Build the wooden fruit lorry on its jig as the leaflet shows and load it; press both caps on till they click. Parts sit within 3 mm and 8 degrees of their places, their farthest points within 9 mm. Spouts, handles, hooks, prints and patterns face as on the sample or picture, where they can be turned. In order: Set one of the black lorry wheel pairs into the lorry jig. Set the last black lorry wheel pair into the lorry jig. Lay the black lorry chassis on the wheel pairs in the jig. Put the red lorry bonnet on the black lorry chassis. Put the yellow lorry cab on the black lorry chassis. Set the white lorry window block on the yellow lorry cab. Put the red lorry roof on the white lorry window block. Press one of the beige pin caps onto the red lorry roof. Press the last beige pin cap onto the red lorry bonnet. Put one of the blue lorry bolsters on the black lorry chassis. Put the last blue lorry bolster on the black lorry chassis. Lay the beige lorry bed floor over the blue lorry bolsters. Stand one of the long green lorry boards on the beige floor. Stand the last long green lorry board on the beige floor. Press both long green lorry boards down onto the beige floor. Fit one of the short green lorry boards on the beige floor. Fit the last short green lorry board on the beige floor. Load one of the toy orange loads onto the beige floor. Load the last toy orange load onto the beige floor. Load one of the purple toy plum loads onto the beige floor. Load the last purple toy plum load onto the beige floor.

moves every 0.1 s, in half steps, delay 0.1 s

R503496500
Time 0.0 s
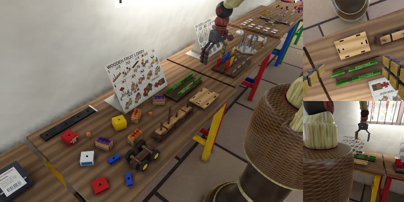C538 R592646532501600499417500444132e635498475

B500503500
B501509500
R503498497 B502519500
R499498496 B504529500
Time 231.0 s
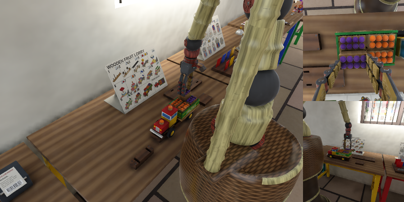C538 R554678502500600499436499423063e566516454

R500518497
hold
hold
hold
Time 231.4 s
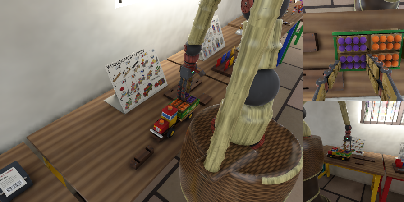C538 R554683502499600500436499423063e565520457

hold
R500498497500500500510
R500498497500500500506
hold
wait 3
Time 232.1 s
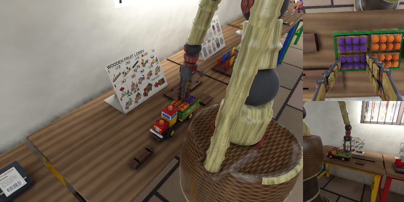C538 R554683502500600500436499423066e565520457

R501494499
R501486499
R501476499
R500458497
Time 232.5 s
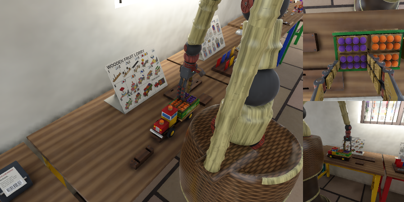C538 R554683502500600500436499423069e565519457

R500440497
R499418499
R500408497
R500410497
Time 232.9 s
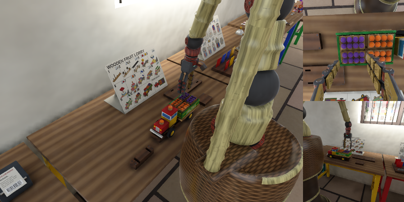C538 R554672502499600500436500423069e567512450

R500426497
R500448500
R500470500
R501486499
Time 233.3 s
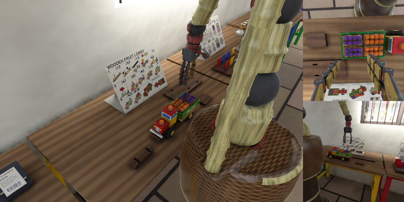C538 R554657502499600500436500423069e569503441

hold
hold
hold
hold
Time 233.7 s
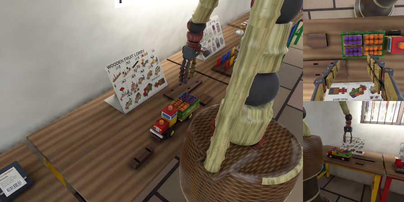C538 R554656502500600500436499423069e569502441

hold
hold
hold
hold
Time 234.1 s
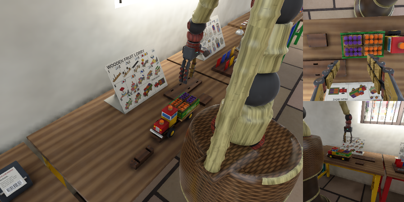C538 R554656502500600500436499423069e569502441

hold
hold
hold
hold
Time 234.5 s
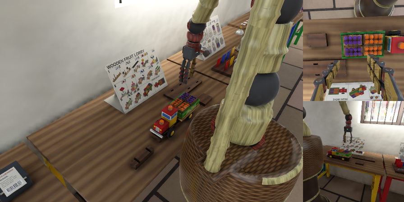C538 R554656502500600500436499423069e569502441

done
